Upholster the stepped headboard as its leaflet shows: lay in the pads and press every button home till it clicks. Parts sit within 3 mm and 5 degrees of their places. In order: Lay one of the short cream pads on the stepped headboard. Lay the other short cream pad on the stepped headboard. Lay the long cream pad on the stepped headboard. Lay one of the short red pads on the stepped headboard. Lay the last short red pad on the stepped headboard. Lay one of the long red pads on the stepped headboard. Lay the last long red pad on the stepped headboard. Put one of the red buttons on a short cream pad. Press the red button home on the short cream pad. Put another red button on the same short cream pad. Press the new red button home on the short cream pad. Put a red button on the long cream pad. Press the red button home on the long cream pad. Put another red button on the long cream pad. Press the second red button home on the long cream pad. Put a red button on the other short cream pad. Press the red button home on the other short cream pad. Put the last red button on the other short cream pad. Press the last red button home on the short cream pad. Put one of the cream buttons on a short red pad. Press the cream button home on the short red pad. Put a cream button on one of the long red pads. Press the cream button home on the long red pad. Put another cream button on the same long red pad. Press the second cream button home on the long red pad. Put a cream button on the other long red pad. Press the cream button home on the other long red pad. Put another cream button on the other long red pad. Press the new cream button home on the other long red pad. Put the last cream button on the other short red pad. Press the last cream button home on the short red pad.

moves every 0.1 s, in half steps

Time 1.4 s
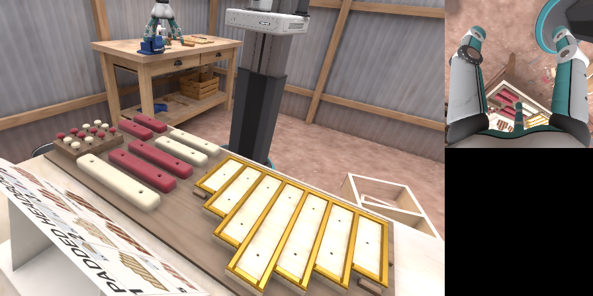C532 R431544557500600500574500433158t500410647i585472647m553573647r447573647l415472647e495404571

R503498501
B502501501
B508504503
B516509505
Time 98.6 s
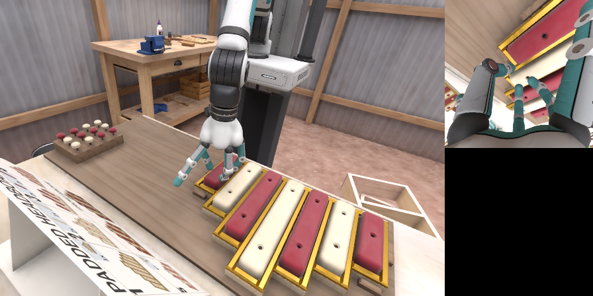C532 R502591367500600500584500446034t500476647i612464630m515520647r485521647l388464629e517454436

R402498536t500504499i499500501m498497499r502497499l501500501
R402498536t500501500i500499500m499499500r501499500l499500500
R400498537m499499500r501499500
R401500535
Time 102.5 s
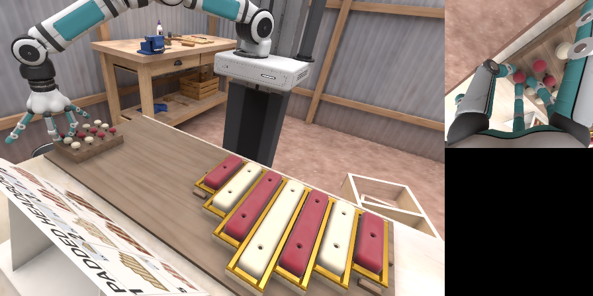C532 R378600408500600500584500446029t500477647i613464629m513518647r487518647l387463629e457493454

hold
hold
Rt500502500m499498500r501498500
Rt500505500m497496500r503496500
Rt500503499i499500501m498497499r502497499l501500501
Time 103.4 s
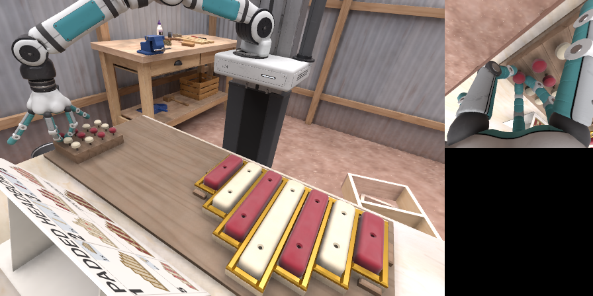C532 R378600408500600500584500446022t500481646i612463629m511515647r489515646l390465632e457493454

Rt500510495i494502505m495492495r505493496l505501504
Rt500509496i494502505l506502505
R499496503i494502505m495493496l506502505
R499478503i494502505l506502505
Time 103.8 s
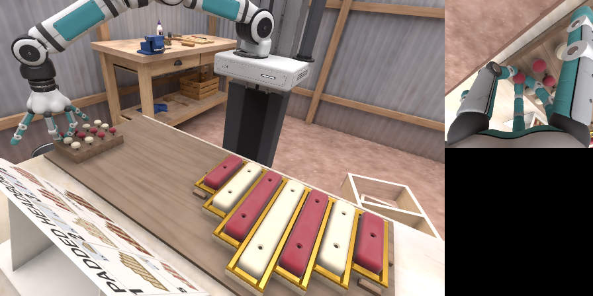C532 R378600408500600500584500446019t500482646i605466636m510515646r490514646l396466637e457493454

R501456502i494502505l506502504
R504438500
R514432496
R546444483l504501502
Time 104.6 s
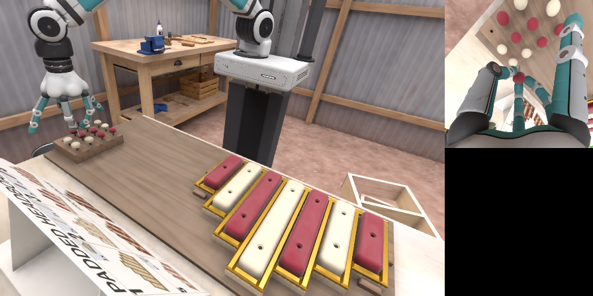C532 R403583397499600500584500446019t500482646i600468640m510515646r490514646l407470644e471470452

R597498459r505495497l503501501
R597498459l503501501
R599500458
R599500458
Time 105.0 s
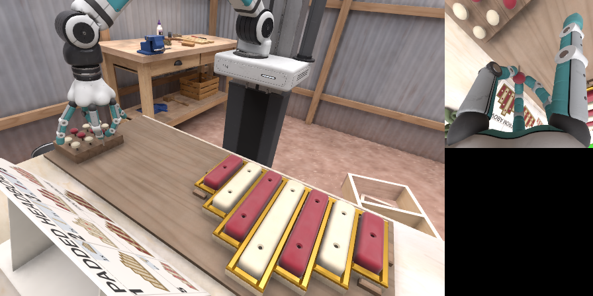C532 R425583387499600500584501446019t500482646i600468640m510515646r490514646l411471645e482462448

R600498460
R597498459
R597498459
R599498458
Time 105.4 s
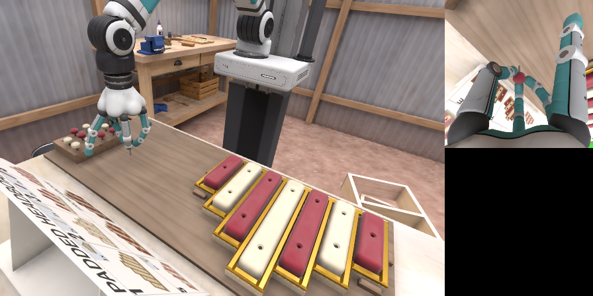C532 R447583377499600500584501446019t500482646i600468640m510515646r490514646l411471645e492458444

R599498458
R599498458
R599498458
R597500459
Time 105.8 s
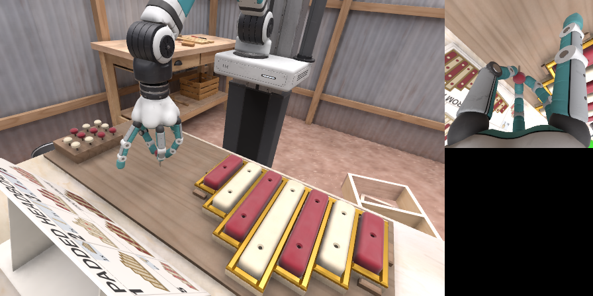C532 R470583368499600500584501446019t500482646i600468640m510515646r490514646l411471645e502456440

R597500459
R599498458
R599498458
R599498458
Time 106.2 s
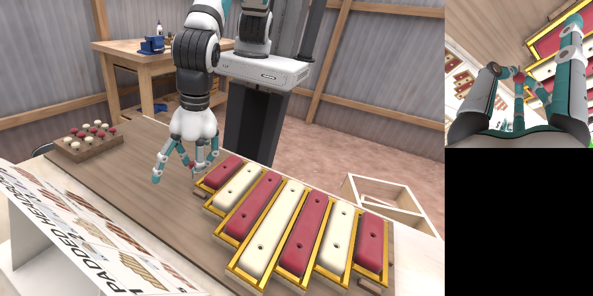C532 R492583358500600500584501446019t500482646i600468640m510515646r490514646l411471645e512456435

R597498459
R597498459
R600498460
R599498458
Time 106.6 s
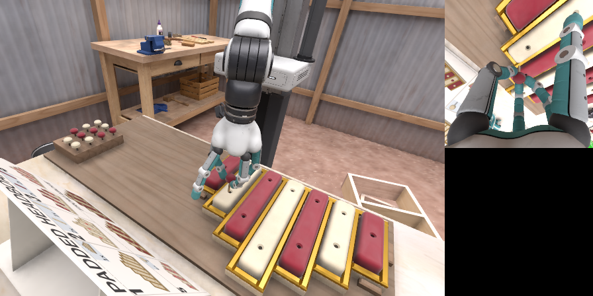C532 R514583348500600500584501446019t500482646i600468640m510515646r490514646l411471645e522459430

R599498458
R597498459
R599496458
R599498458
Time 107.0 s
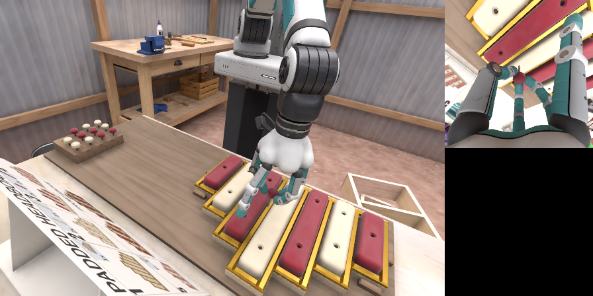C532 R537583338500600500584500446019t500482646i600468640m510515646r490514646l411471645e532465425

R597498459
R597498459
R597498459
R591502464
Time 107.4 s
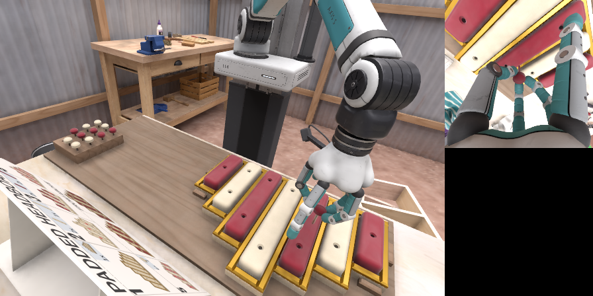C532 R559583328500600500584501446019t500482646i600468640m510515646r490514646l411471645e543474420

R575504469
R553506478
R531508490
R514506496
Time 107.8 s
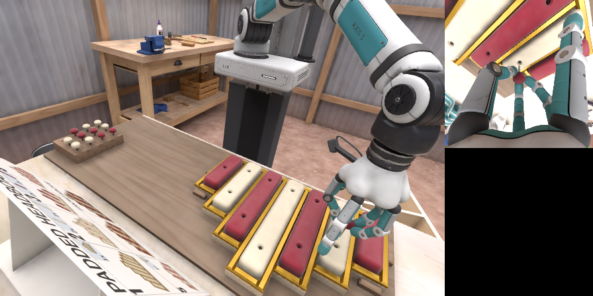C532 R569585324500600500584500446019t500482646i600468640m510515646r490514646l411471645e549484417

hold
hold
hold
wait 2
R498494504
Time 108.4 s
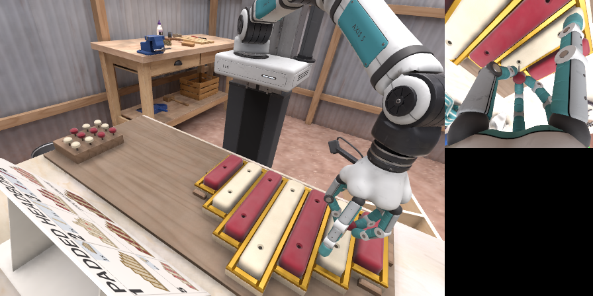C532 R569585324500600500584500446019t500482646i600468640m510515646r490514646l411471645e549484417

hold
hold
hold
R500510500
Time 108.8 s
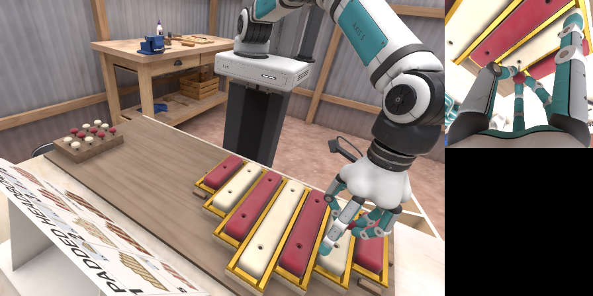C532 R569585324500600500584500446019t500482646i600468640m510515646r490514646l411471645e549484417

R502522499
R502528499
R501526502
R499526503
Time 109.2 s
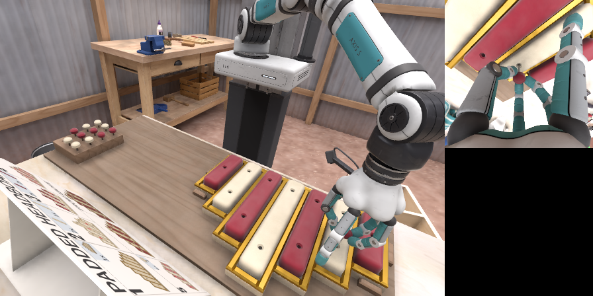C532 R570592323500600500584500446019t500482646i600468640m510515646r490514646l411471645e549488415

R499524503
R498522504
R499520503
R499516503
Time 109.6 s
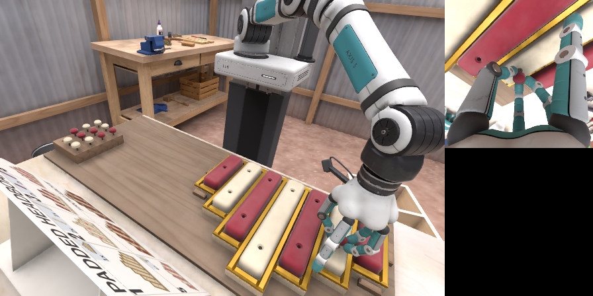C532 R570597323500600500584500446019t500482646i600468640m510515646r490514646l411471645e549491414

R499514503
R499510503
R499506503t500507496m497495497r503496497
Rt500502499m499498499r501498499
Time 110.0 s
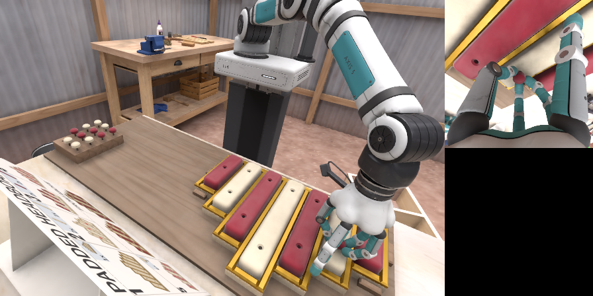C532 R570600323500600500584500446020t500482646i600468640m511515646r490514646l411471645e549493414

Rt500499500m500501500r500501500
hold
Rt500499500m500501500r499501500
Rm501501500r499501500
Rt500497500m502502500r498502500
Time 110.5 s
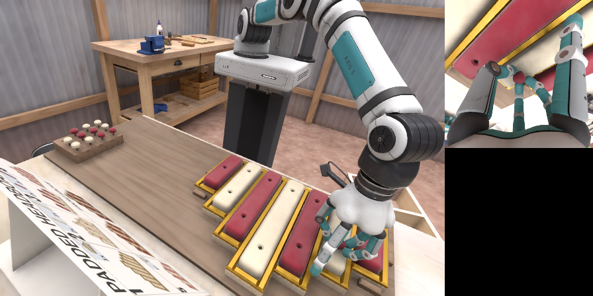C532 R570600323500600500584500446023t500480646i600468640m511516647r489516646l411471645e549493414

hold
Ri504499497r499502500l493498497
Rt500499500i506498495m501501500r499502500l485495491
Rt500499500i505498496l484495490
